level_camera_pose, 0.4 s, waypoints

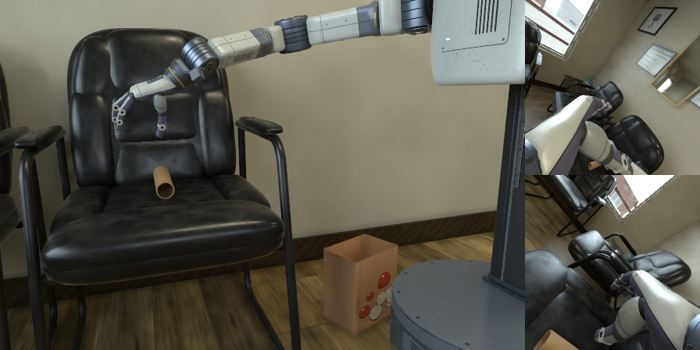R -297 81 947, -32 94 13, -90 -26 -36, 78, tips 15 0 125, 21 92 126, 4 94 125, -12 92 122, -28 94 108. L -47 -403 588, -14 22 96, 99 5 13, 96, tips 15 12 123, 21 -106 124, 4 -106 125, -13 -107 122, -28 -104 102. Camera 743, -1 21 98, 100 3 0
R426520487468594513410474464078t500500500i500500500m500500500r500500500l500500500 L488399397486522596599505513096t500500500i500500500m500500500r500500500l500500500

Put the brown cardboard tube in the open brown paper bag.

R435528482479588542406492468072t500504500i500497500m500495500r500497500l500499500
